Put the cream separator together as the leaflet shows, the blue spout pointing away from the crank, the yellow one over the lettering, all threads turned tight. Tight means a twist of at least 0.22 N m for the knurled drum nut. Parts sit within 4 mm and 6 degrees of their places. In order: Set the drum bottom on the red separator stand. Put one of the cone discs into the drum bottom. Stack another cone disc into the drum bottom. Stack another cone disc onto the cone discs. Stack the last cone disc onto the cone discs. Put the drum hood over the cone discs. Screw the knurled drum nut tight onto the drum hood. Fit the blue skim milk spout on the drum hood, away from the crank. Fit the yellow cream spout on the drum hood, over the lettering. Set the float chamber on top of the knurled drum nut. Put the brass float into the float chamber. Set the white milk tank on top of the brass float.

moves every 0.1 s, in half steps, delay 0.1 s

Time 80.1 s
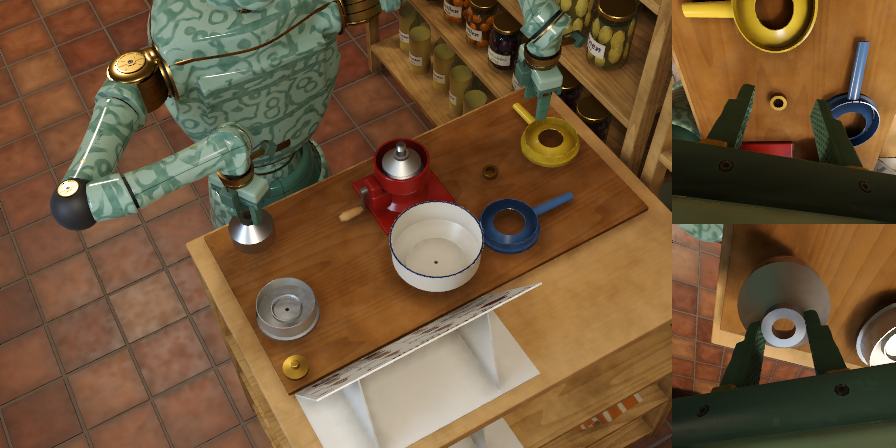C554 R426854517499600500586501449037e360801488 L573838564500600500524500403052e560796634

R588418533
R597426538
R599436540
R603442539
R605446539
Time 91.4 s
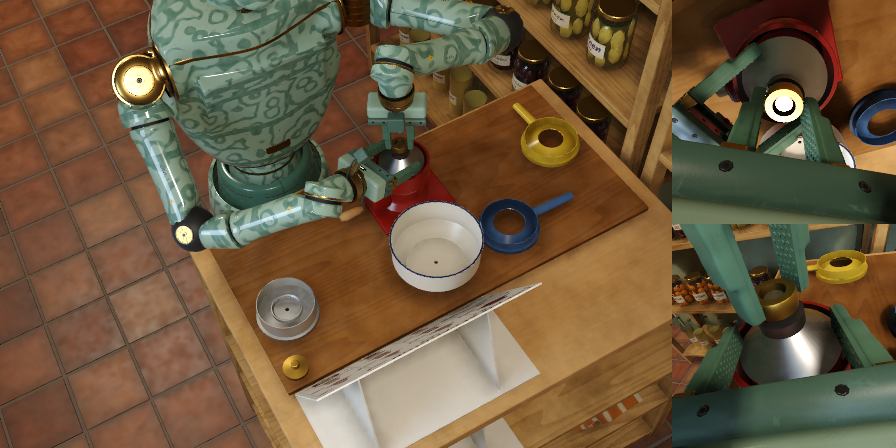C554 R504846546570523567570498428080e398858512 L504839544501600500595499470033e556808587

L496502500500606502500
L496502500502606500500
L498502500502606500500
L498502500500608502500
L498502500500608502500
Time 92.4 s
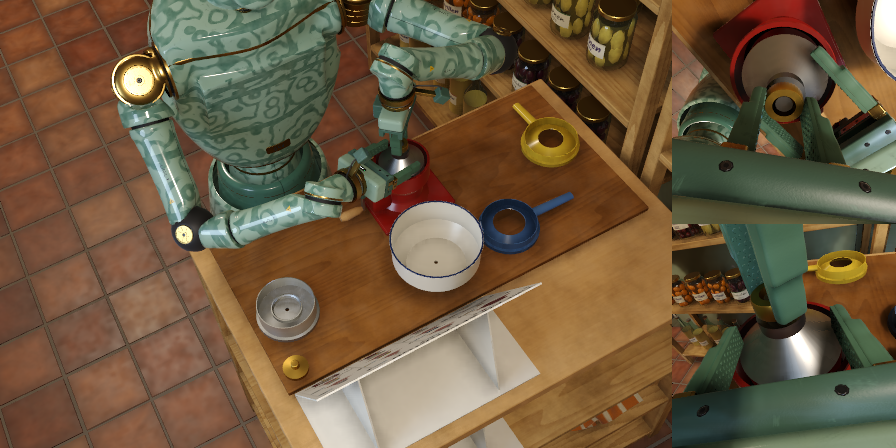C554 R504846546570523567570497428080e398858512 L504840545501600500469501405033e553817584

hold
L500500500500500500511
hold
hold
hold
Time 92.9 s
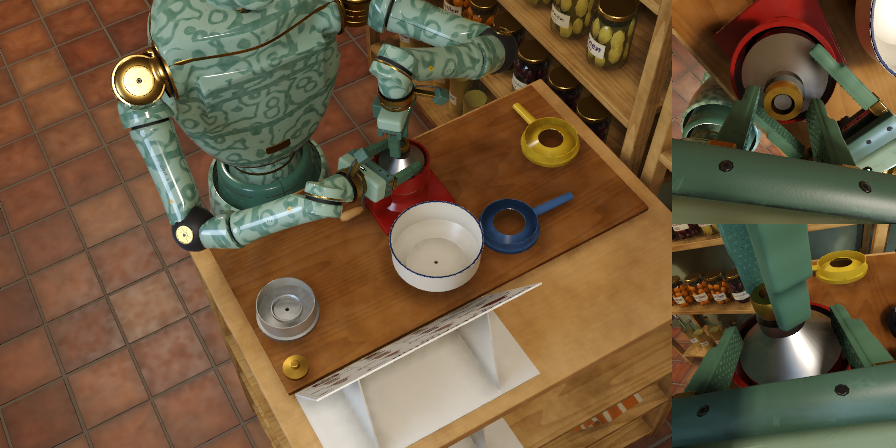C554 R504846546570523568570498428080e398858512 L503840545501600501468501405044e553817584

L502500498500496500500
L500502498498474500500e505490506
L498502500498446500500e511470513
L500500500498420502500e514450519
L502498500498400502500
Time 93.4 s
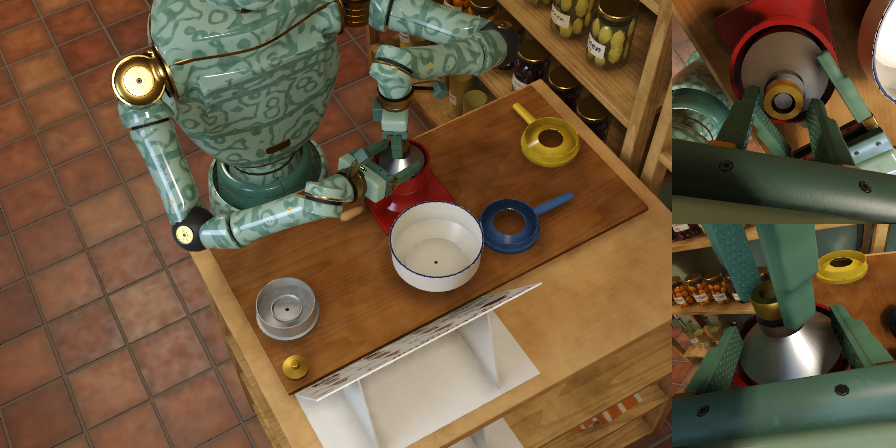C554 R504846546570523568570498428080e398858512 L503840545501600500506500400044e555810587

L502498500498392500500
L500500500500392500500
L500500500500392502500
L502500500498392500500
L502498500498392500500
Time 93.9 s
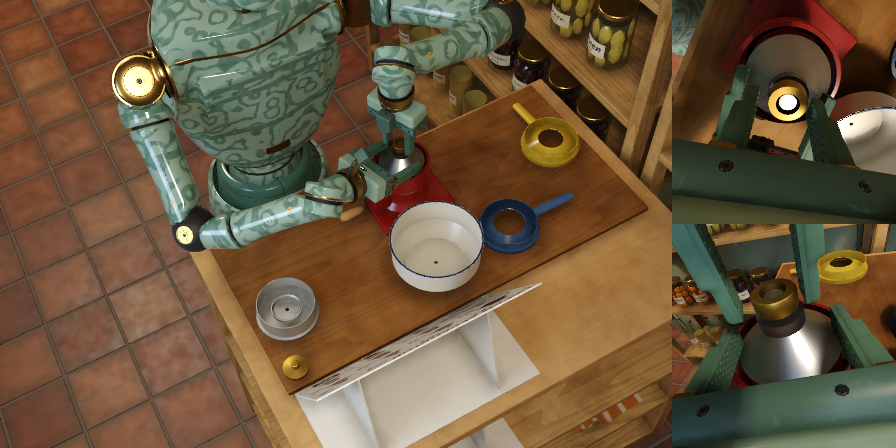C554 R505846546570523568570498428080e398859512 L503840545501600500584500445044e557801589

L502498500500392500500
L502500500500392500500
L500500500498392500500
L500500500498392500500
L502498500500392502500
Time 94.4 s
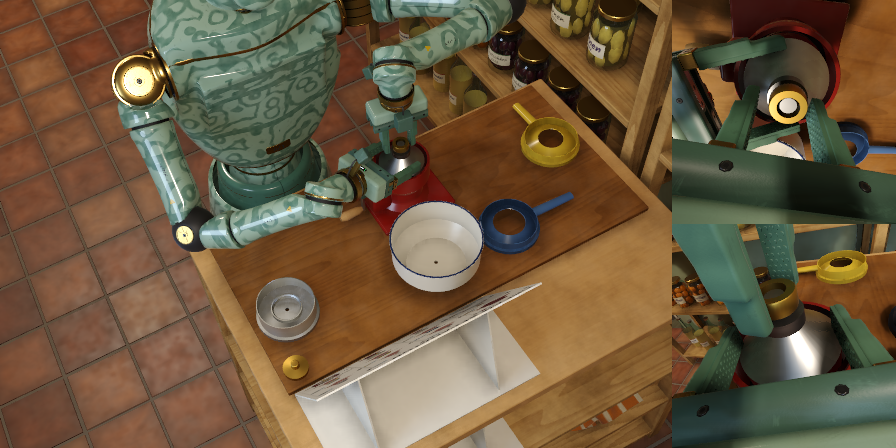C554 R505846546570523568570498428080e398859512 L503840545501600500590499544044e556792592

L502498498500392500500
L502500500498392500500
L502500500498392500500
L502500500500392500500
L500500500500392500500e494478503
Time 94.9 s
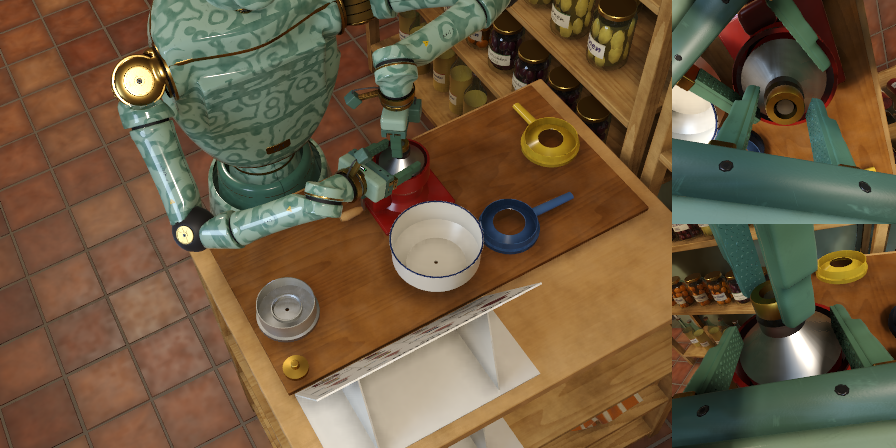C554 R505846546570523568570498428080e398859512 L503840545501600500509500600044e555783594

L500498500498392500500
L502500500498392500500
L502500500500392500500
L500500500500392502500
L500498500498394500500
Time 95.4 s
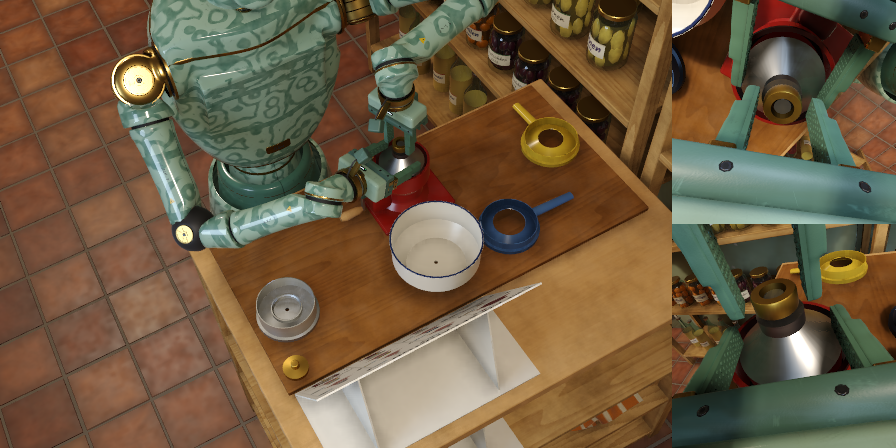C554 R505846546570523568570498428080e398858512 L503839545501600500419501559044e553775595

L502498500498412500500
L502500500500436500500
L500500500500464500500
L500500498500488500460
L502500500500500502460
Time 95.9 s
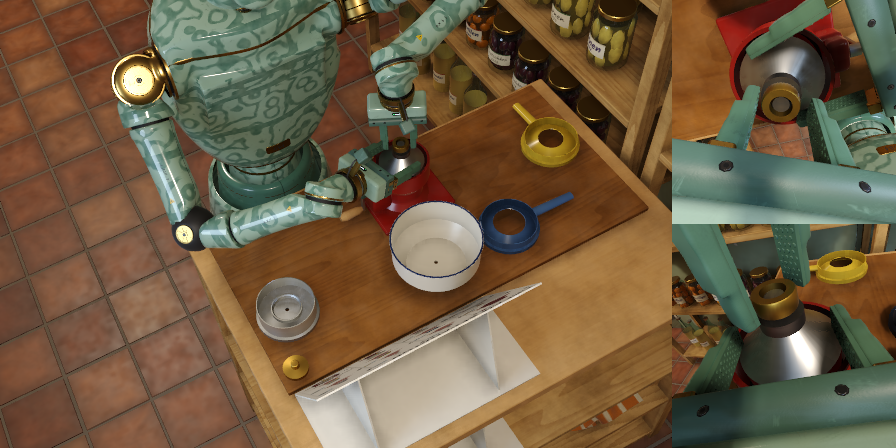C554 R505846546570523568570498428080e398858512 L503839545501600500400501501044e550768596

L500500500500500502464
hold
L498502500500506500500
L498502500500530500500
L498502500502556502500
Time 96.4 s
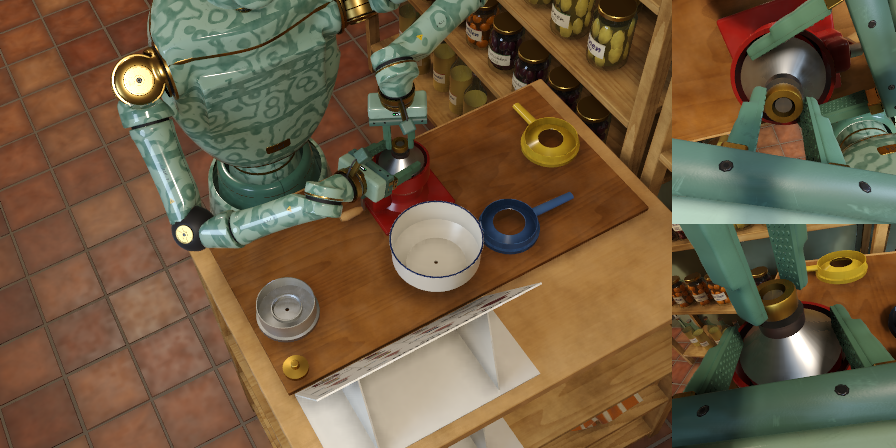C554 R504846546570523567570498428080e398858512 L503839544501600500400501505033e550769597

L500502500502582502500
L500502500502600502500
L500502500502610500500
L500502500500610500500
L500502500500610502500
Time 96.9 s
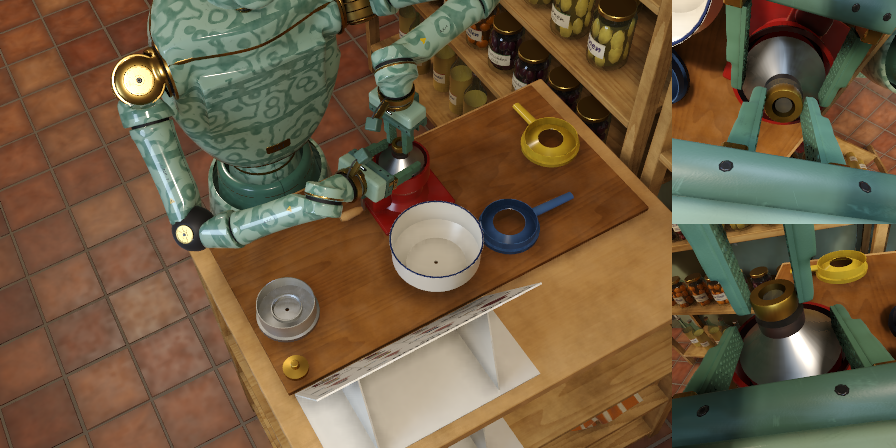C554 R505846546570523568570498428080e398858512 L503839545501600500439501579033e553776595

L500502498502610500500
L500502498502610500500
L500502498500610500500
L500502498500608502500
L500502498500608502500
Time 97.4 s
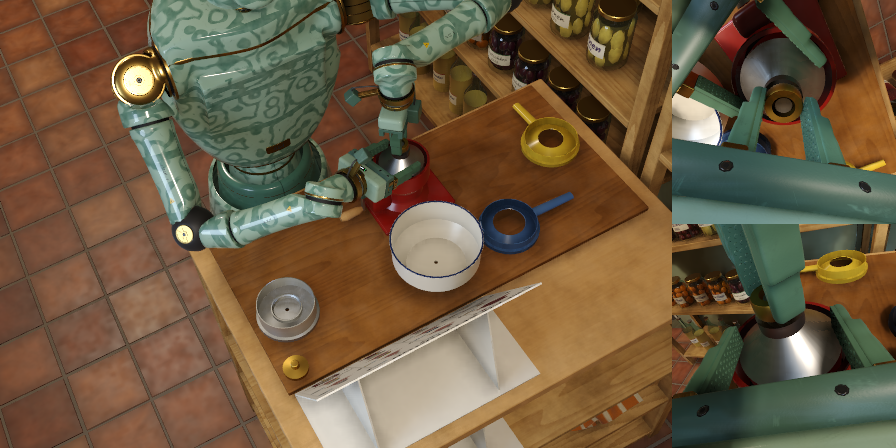C554 R504846546570523567570498428080e398858512 L503839545501600501537499593033e556785593

L500502496498610502500
L500502496498610502500
L500502496498608502500
L498502496500608502500
L498502496500610502500
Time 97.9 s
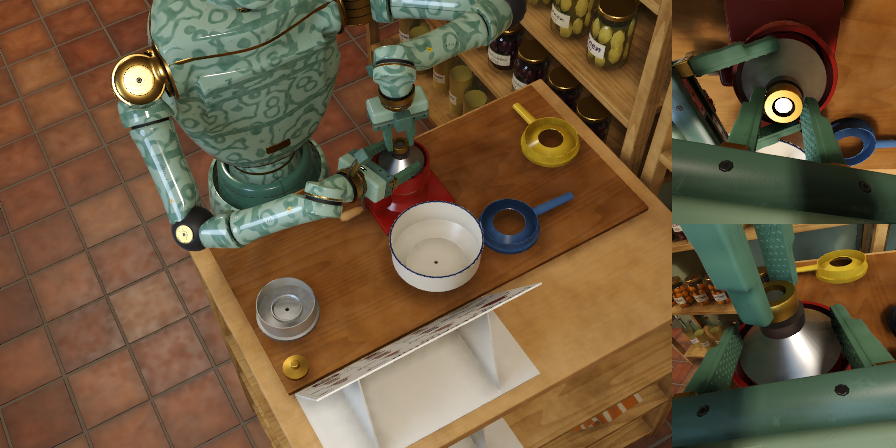C554 R504846546570523567570499428080e398858512 L504839545501600501599499517033e557794591

L498502496500610502500
L498502498500608502500
L498502498500608502500
L498502498500610502500e499526494
L498502500500610502500
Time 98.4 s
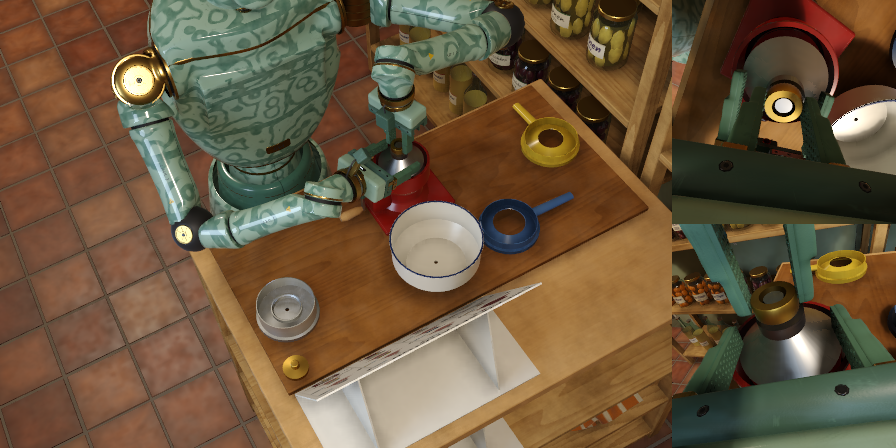C554 R504846546570523567570498428080e397858512 L503839544501600500556500417032e556805588

L498500500500610500500
L498500500500606500500
L498500498500588502500
L496500498500566502511
L496500500498538502500
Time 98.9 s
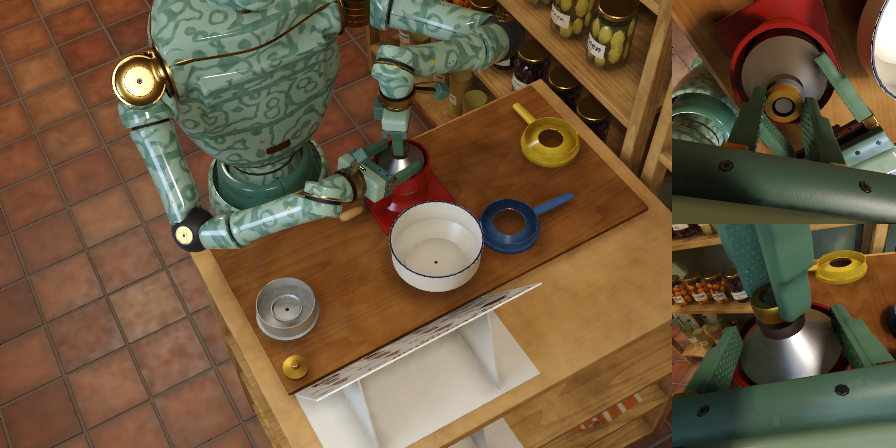C554 R504846546570523567570497428081e398859512 L504839545501600501473501404038e555811586

hold
hold
hold
hold
L502502498500472500500
L502502498500442500500
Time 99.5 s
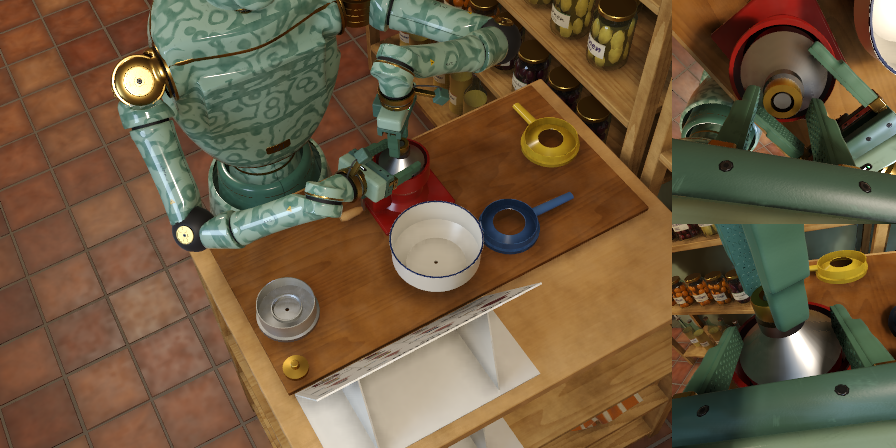C554 R505846546570523568570498428081e398859512 L503840545500600500470500405043e555812586

L502500500500416500500
L500498500500400500500
L500500500500394500500
L502500500500392500500
L502500500498392500500
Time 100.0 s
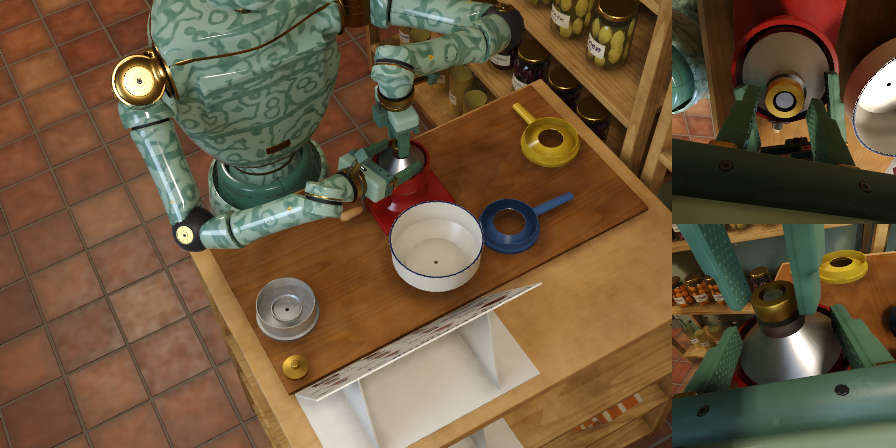C554 R505846546570523568570498428081e398859512 L503840544501600500545500411043e556804588

L500500500498392500500
L500500500498392500500e501470510
L502498500498392500500
L502498500500392502500
L502500500500392502500
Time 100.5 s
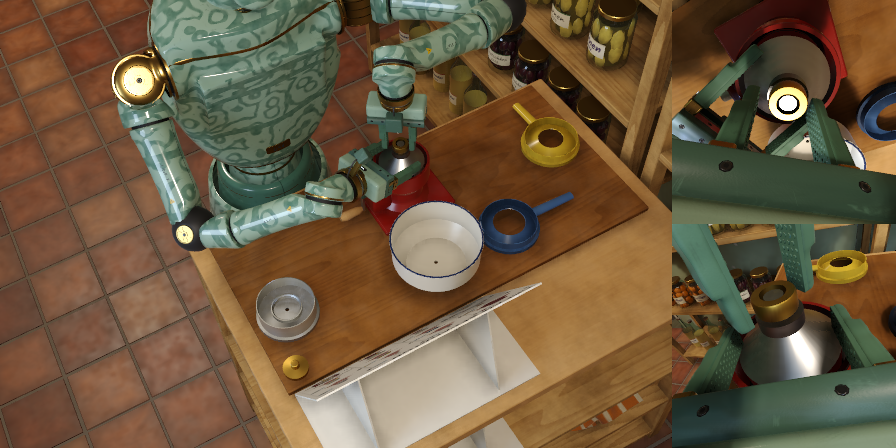C554 R505846546570523568570498428081e398858512 L503840545501600500600499493043e557795591

L500500500500392500500
L500500500498392500500
L502500498498392500500
L502500500500390500500
L500500500500390500500
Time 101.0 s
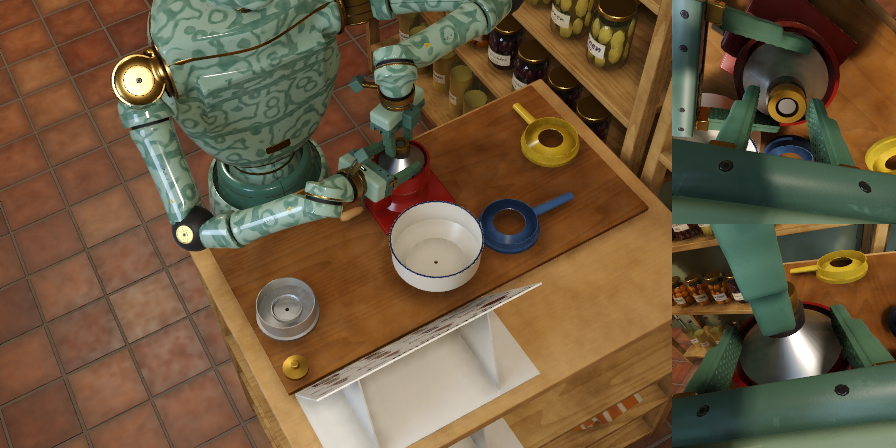C554 R505846546570523568570498428081e398858512 L503840544500600500548500588043e555784594

L500500500500392500500
L502500500500392500500
L502500500498392500500
L502500500498392500500
L500500500500392500500
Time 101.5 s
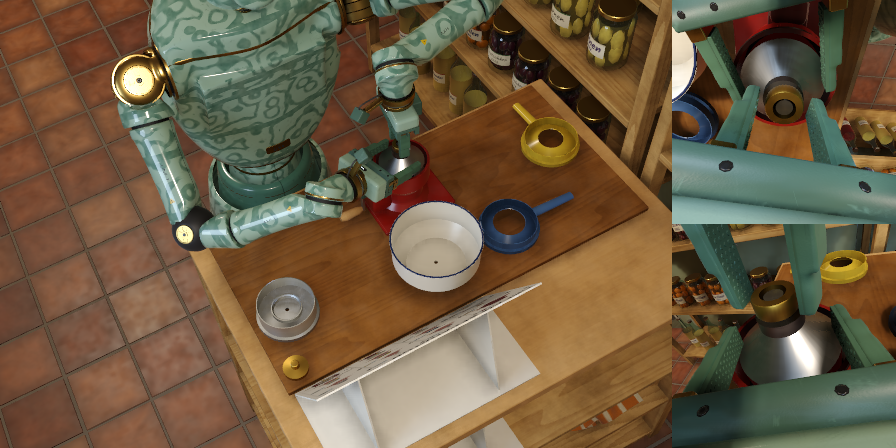C554 R505846546570523568570498428081e398858512 L503840545501600500458501591043e554777595

L500498500500392500500
L502498500498396500500
L502500500498412500500
L500500500498434502500
L500500498500464502500
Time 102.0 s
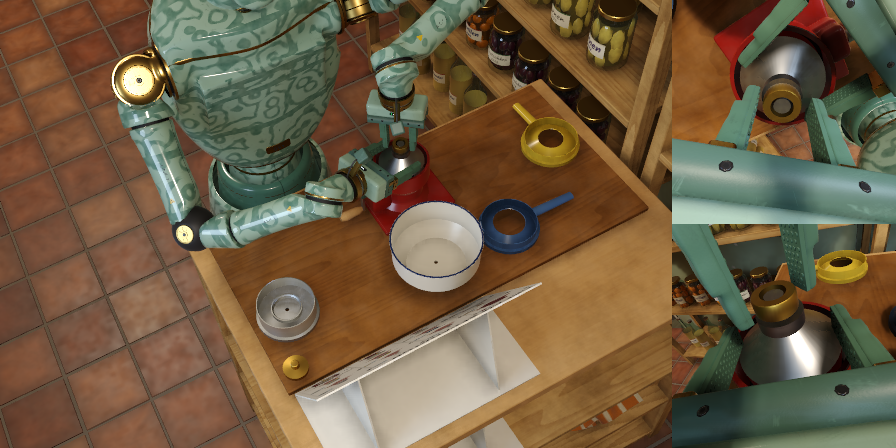C554 R505846546570523568570498428081e398858512 L503840545501600500401501511043e550767597

L502500500500490500460
L500500500500500500460
L500500500500500500460
L498500500500500500490
L498500500500506500490
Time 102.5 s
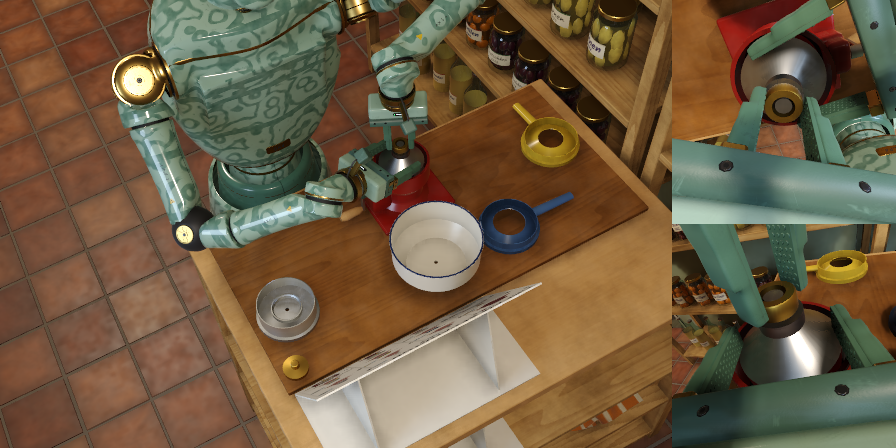C554 R505846546570523568570498428081e398858512 L503840544501600500400501501033e549767597

L498500500502528502490
L498500500502556502500
L498502500502584502500
L498502500502602502500
L500502500502608502500
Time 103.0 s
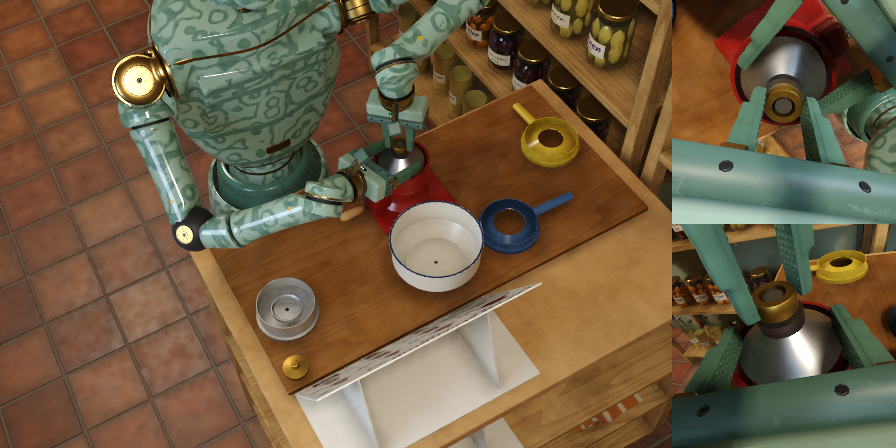C554 R505846546570523568570498428081e398858512 L503840544501600500408501539033e551771596

L500502500502610502500
L500502500502610502500
L500502498500608502500e508528495
L500502498500608500500
L500500498500608500500
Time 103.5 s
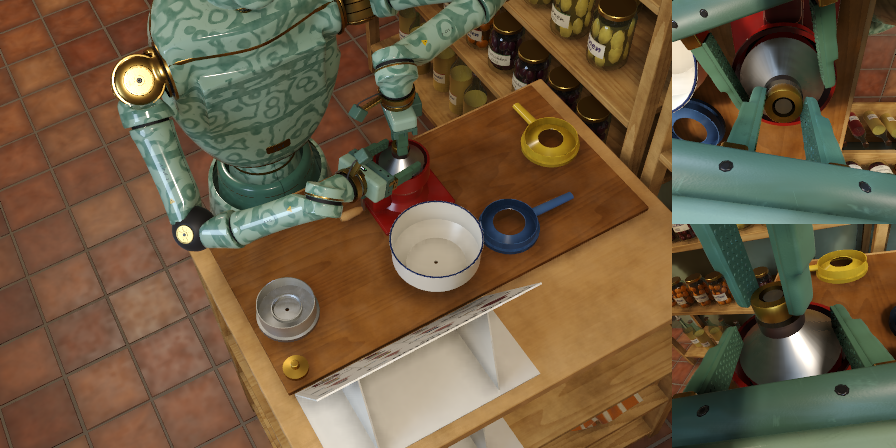C554 R505846546570523568570499428081e398858512 L503840545501600500496500600033e555781594

L500500498500610500500
L500500498500610500500
L500500496500608502500
L500500496500608502500
L500500496498608502500
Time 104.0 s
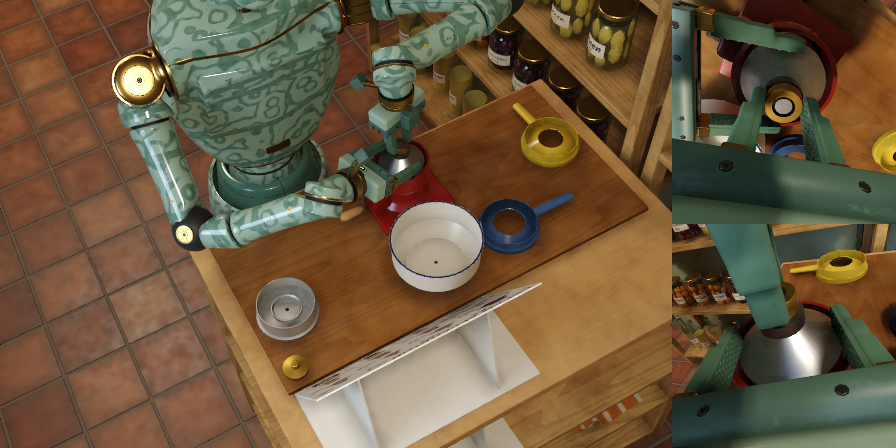C554 R504846546570523568570499428081e398858512 L503840545501600501578498563033e556788592

L500500496498610502500
L498500496498610502500
L498500496500608502500
L498500498500608504500
L498500498500608504500
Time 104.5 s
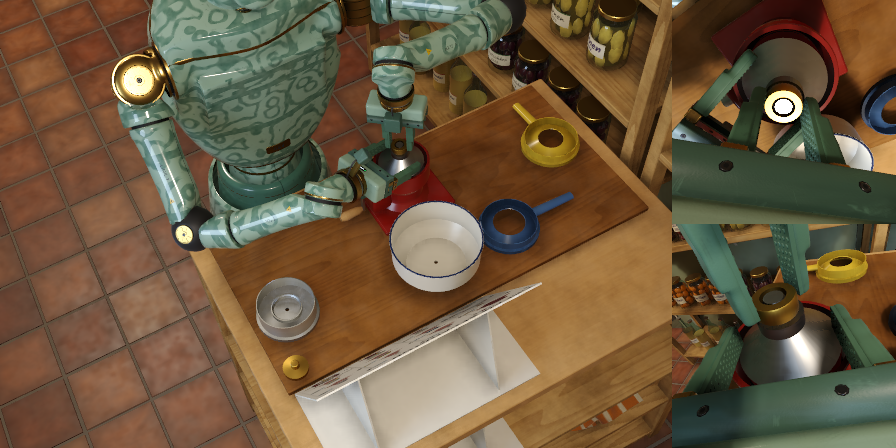C554 R504846546570523568570499428081e398858512 L503840545502600500590499456033e557799590

L498500498500610502500
L498500498500610500500
L498500498500608500500
L498500498500606500500
L496500498500588502500
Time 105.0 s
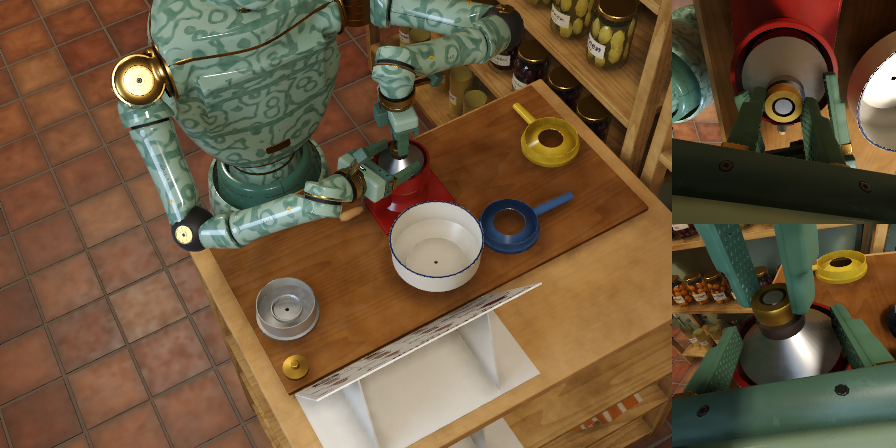C554 R504846546570523567570497428081e397858512 L504840545501600501518500402033e556807588

L496500498498566502511e495532492
L496500500498536502500
L498502500498512502500
hold
hold
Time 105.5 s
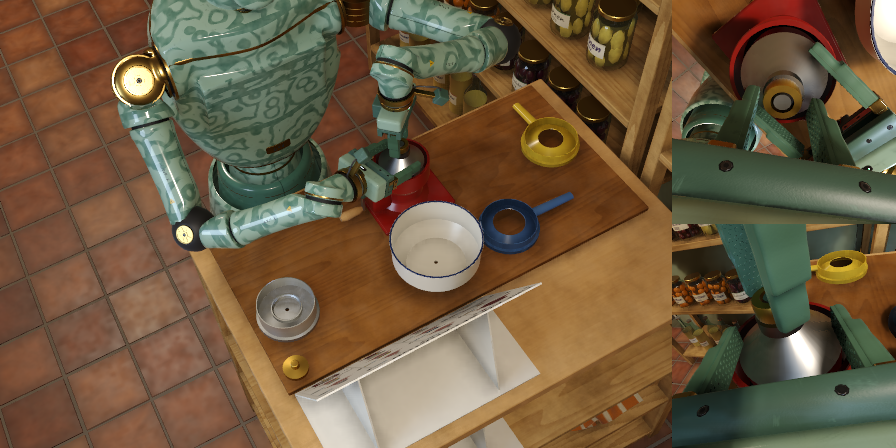C554 R505846546570523567570498428081e398858512 L503840545501600500468500405044e555812586

hold
L500500498500474500500
L500500498500446500500
L502500500500422500500
L502500500500406500500
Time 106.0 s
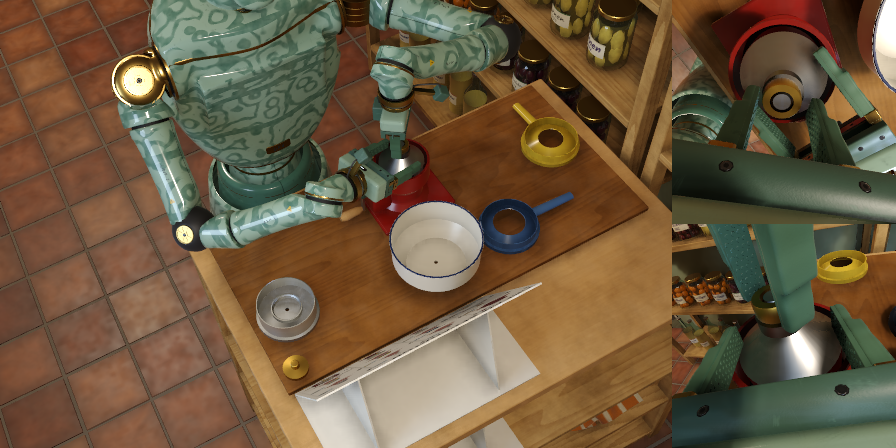C554 R505846546570523568570498428081e398858512 L503840544500600500487500401044e555811587

L502500500500400500500
L500500500498400500500
L500498500498400500500e503476508
L502498500500400500500
L502500500500400500500
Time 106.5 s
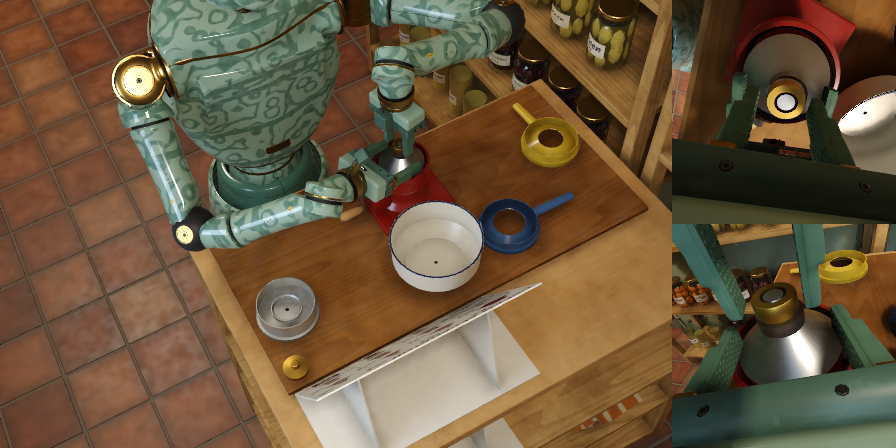C554 R505846546570523568570498428081e398858512 L503840545501600500578499438044e557800590

L500500500498398500500
L500500500498398500500
L502500500500400500500
L502500500500400500500
L502500500498400500500
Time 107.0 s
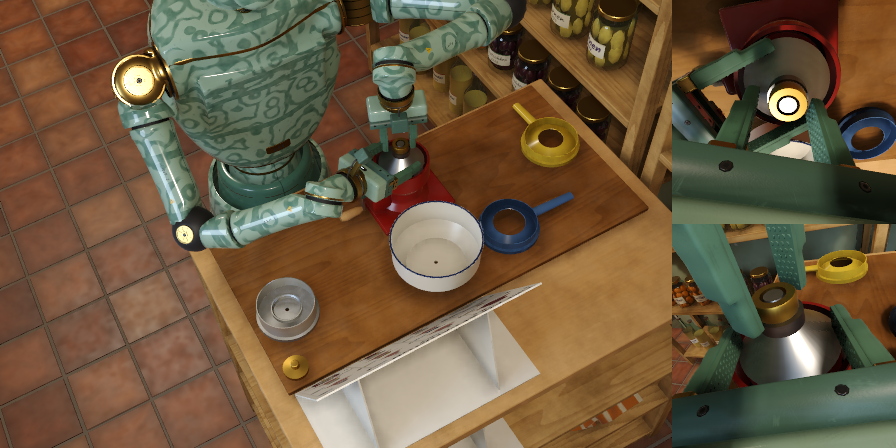C554 R505846546570523568570498428081e398858512 L503840545501600500598499519044e557793591

L502500500498400500500
L500500500498402500500
L500500500500418502500
L500500500500440502500
L502500498500466500500
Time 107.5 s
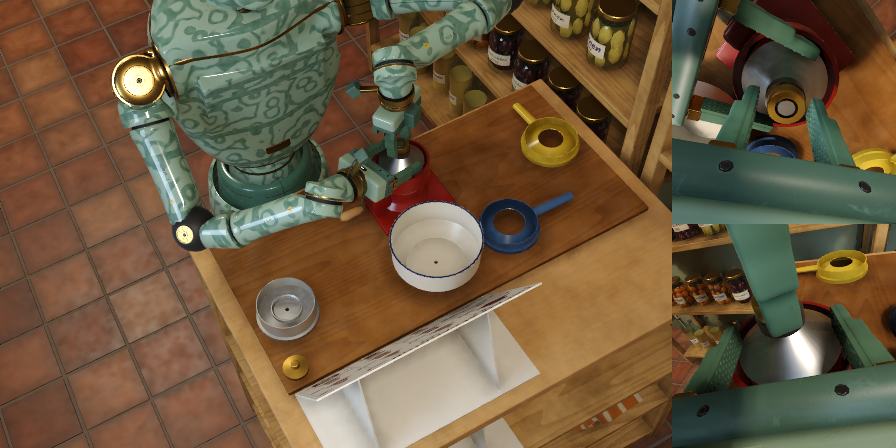C554 R505846546570523568570498428081e398858512 L503840545501600500546500589044e556786594

hold
L500500500
L500500500500502500460
L500500500500500500460
L502500498500500500467
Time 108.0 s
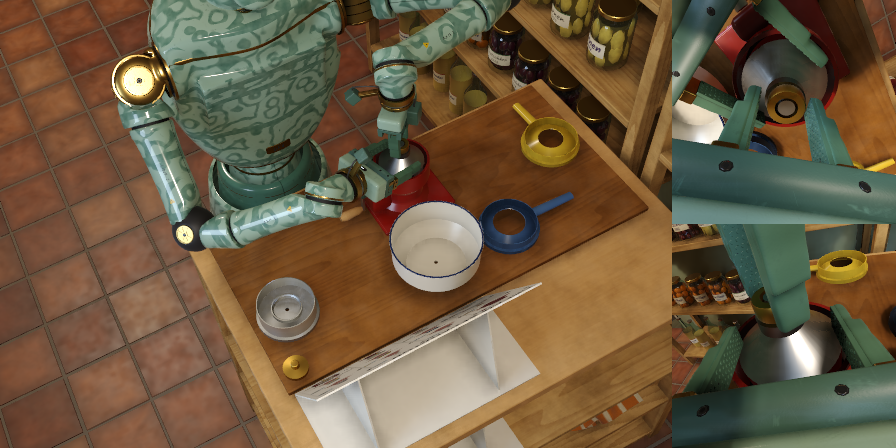C554 R504846546570523568570498428081e398858512 L503840545501600500532500595033e555784594

hold
L502500500500504500500
L502500500500526500500
L502500498500552500500
L502500498500578500500
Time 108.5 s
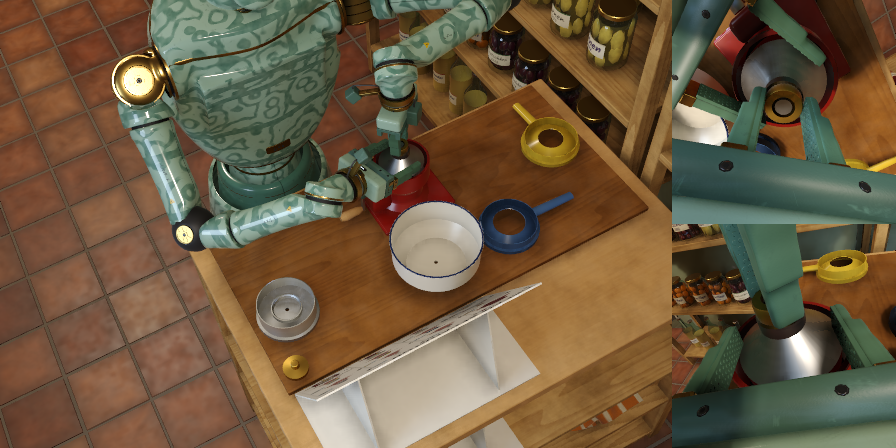C554 R504846546570523568570498428081e398858512 L503840545500600500540500592033e556785594

L500500498500594498500
L500500498500600498500
L500500498500604500500
L500500498500604502500
L500500498500600502500
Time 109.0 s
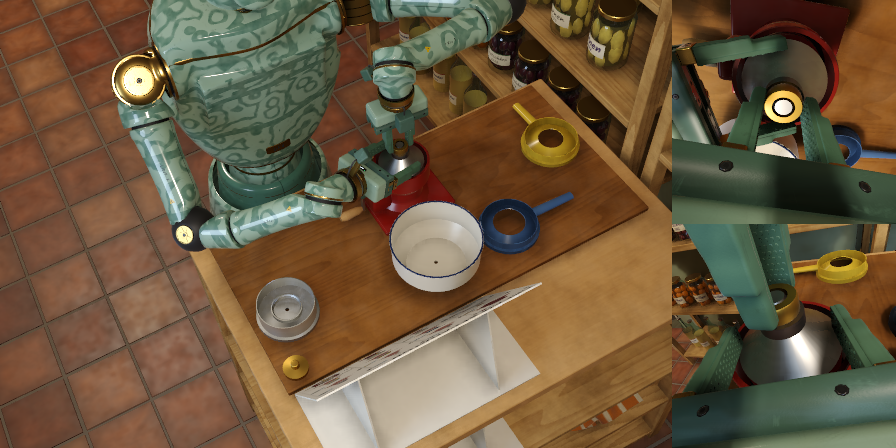C554 R504846546570523568570498428081e398858512 L503840545501600501595499530033e556792592

L500500496498580502500
L498500498498560502500
L498500498500540500500
L498500498500526500500
L498500498500524502500
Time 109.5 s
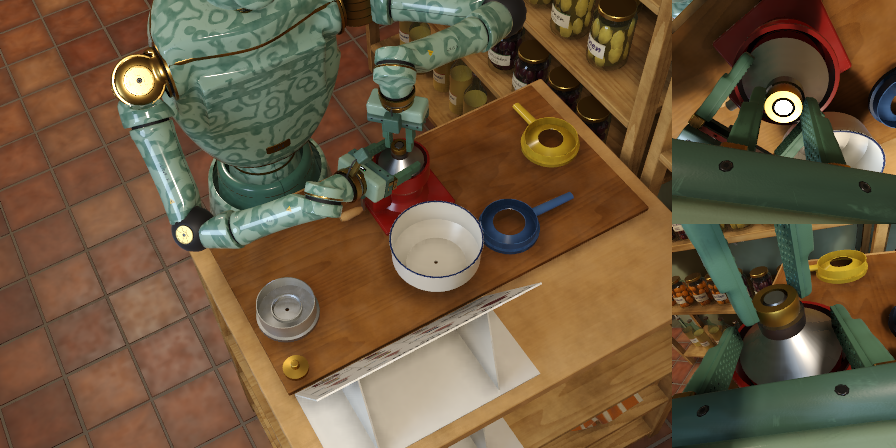C554 R504846546570523568570498428081e398858512 L503840545501600500593499464033e557798590

L500500498500528502500
L498500498500530500500
L498500498498530500500
L498500500498530502500
L500500500500530502500
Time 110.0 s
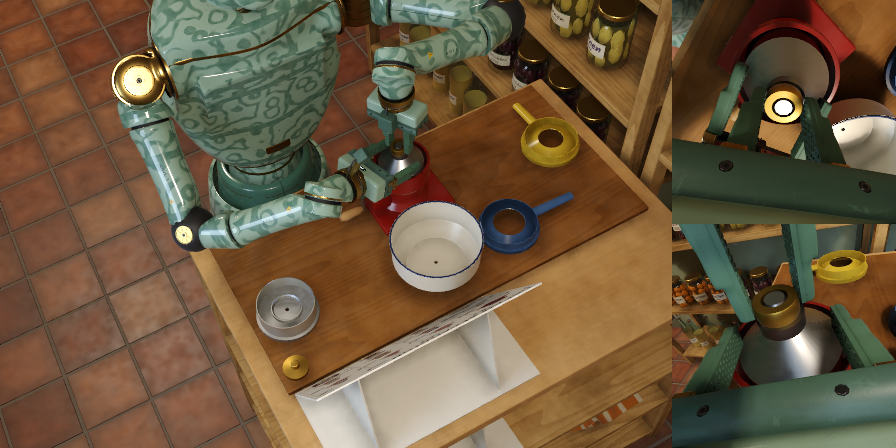C554 R504846546570523567570498428081e398858512 L503840544501600500581499442033e557801589

L500500500500530500500
L498500500500530500500
L498500500500532500500
L498500500500532500500
L498500500500532500500
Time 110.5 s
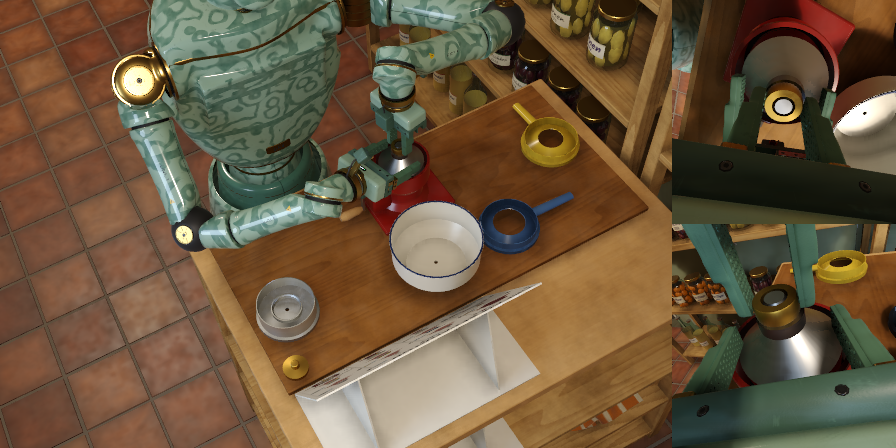C554 R504846546570523567570498428081e398858512 L504840545501600500560499420033e556804589

L498500500500532500500
L498500500500530500500
L498500500502530500500
L500500500502530500500
L500500500500532502500
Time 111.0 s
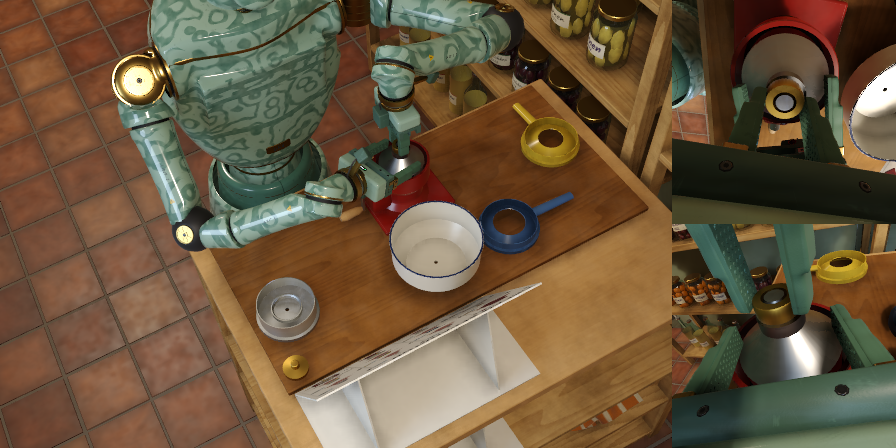C554 R505846546570523567569498428081e398858512 L503840545501600500538499407032e556806588

L500500500500534502500
L500500500500534500500
L500500498500534500500
L500500498500534500500
L502500498500534500500
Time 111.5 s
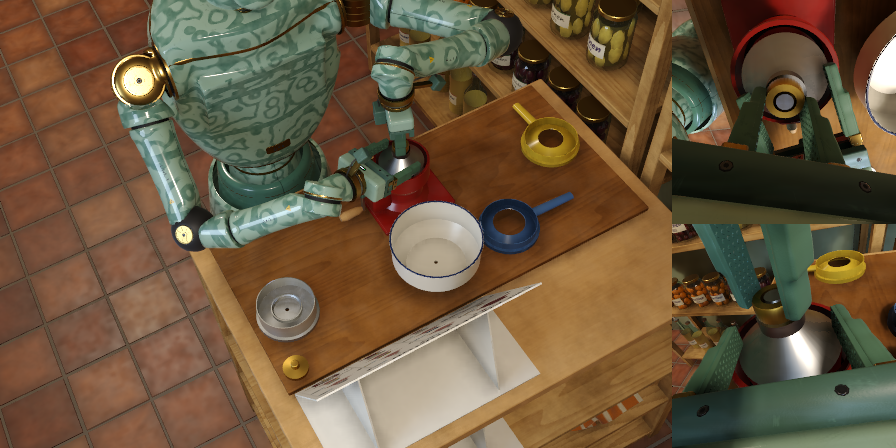C554 R505846546571523567569499427081e397859512 L503840545500600500511500401032e556808587

L502500498500534500500
L502500498500532500500
L502500498500532500500
L502500498498532500500
L502500498498528500500
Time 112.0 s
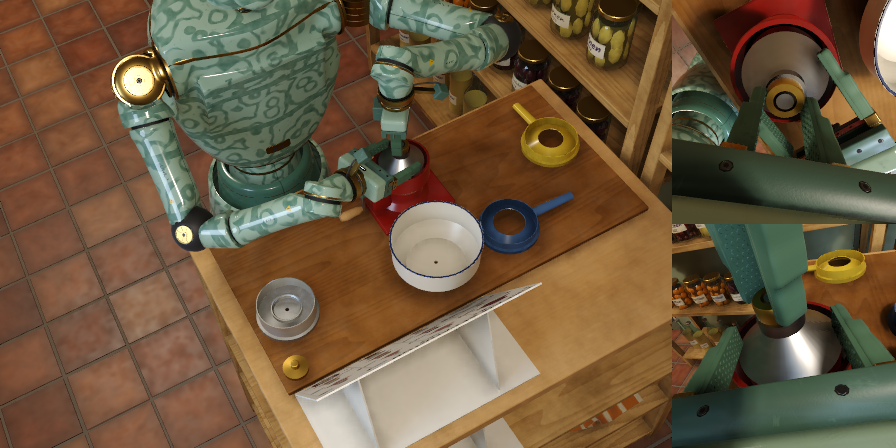C554 R504846546571523567569499427081e398859512 L503840545500600500478500402033e555812587

L502500498500518500500
hold
hold
hold
R498522500
hold
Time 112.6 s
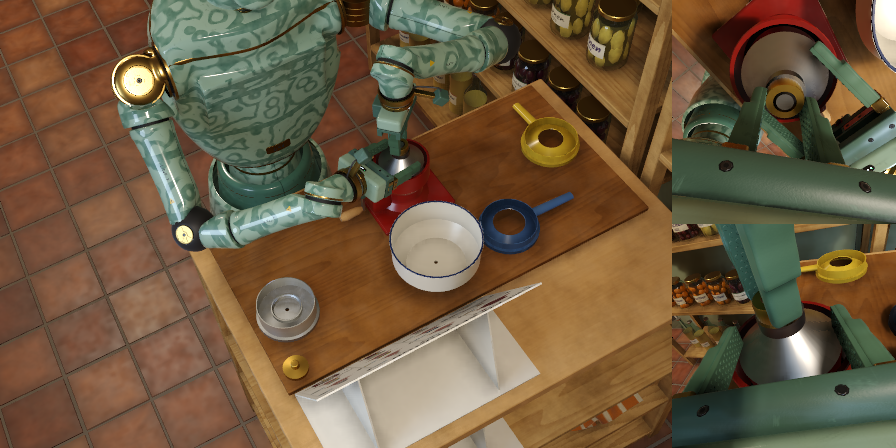C554 R504846546570523567569499428081e398858512 L503840545500600500467500406032e555812586

R498524500
hold
hold
L502500498500498500512
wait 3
L502502498498484500500
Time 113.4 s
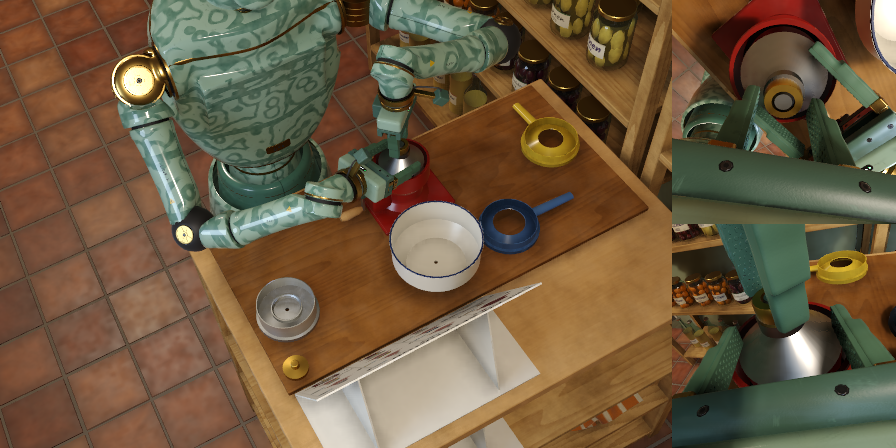C554 R504846546570522568570498428081e398859512 L503840545500600500467500405044e555812586

L502502498498460500500
L502500500500434500500
L502498500500410500500
L502500500500398500500e505470510
L502500500500396500500
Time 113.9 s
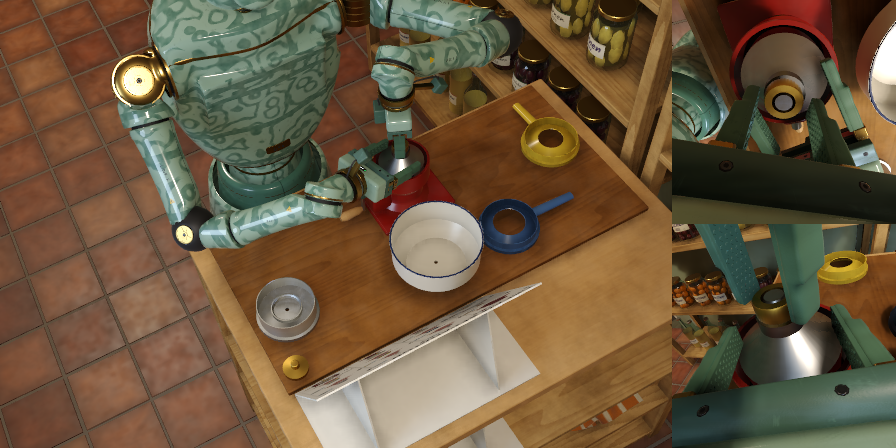C554 R504846546570522568570498428081e398859512 L503840545501600500524500403044e556806588

L500500498500406500500
R498526500 L500500498498426500500
L502500500498452500500
L502500500500480500500
hold
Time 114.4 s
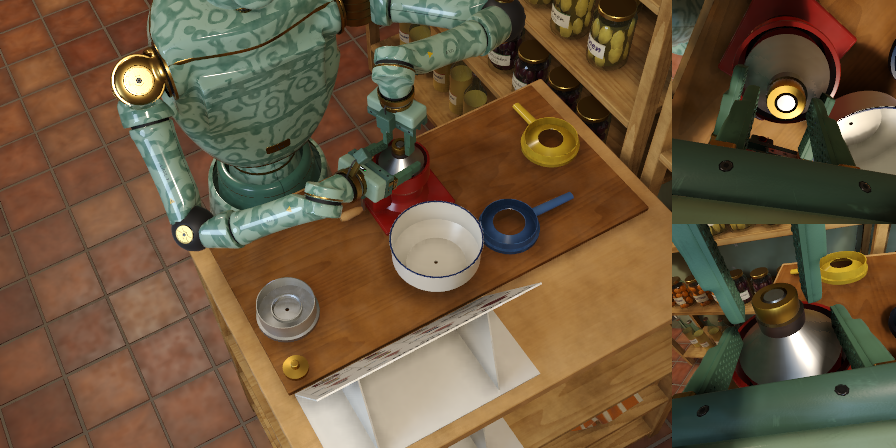C554 R504846546570522568570498428081e398859512 L503840545501600500579499439044e557801590

hold
L500500500500500500460
L500500500500500500460
L502500500500500500460
L500500500500500502490
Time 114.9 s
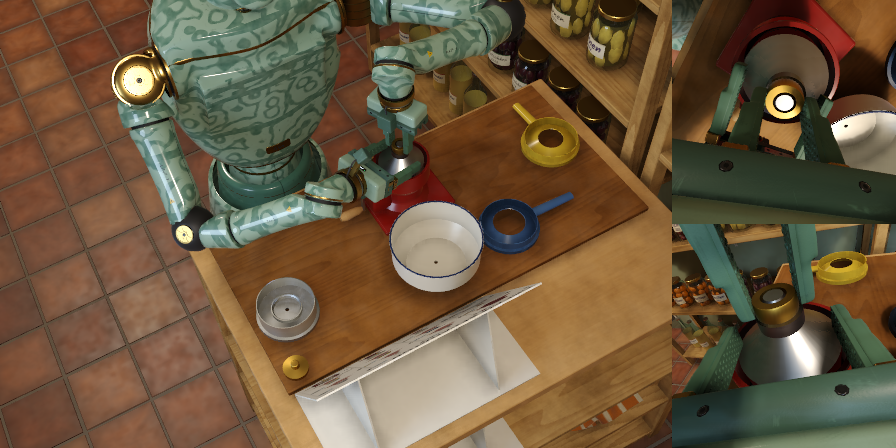C554 R504846546570522568570498428081e398859512 L503840544501600500580499440032e557800590

L500500500500502502490
L500500500500508502490
L500500500502516500500
L500500500502524500500
L500500500500528500500
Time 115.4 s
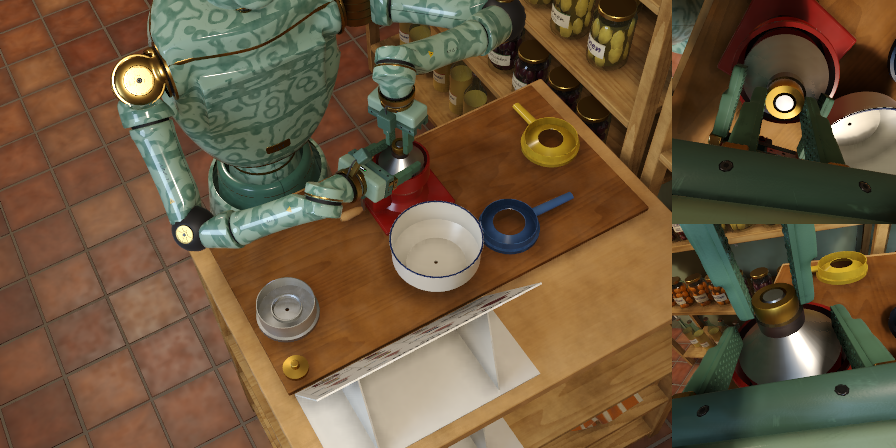C554 R504846546570522568570498428081e398859512 L503840544501600500577499436032e557801590

L502500500500494500500
hold
hold
hold
hold
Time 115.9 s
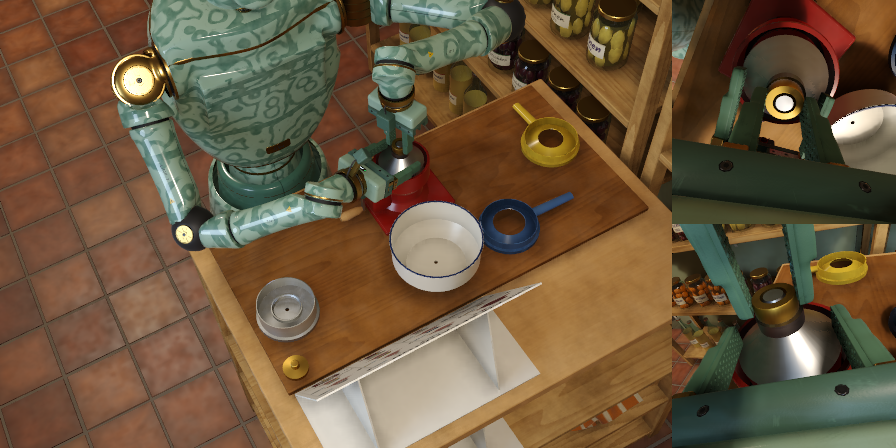C554 R504846546570522568570498428081e398859512 L503840545501600500575499434031e557801590

L500500498500504500500
L500500498500508500500
hold
hold
hold
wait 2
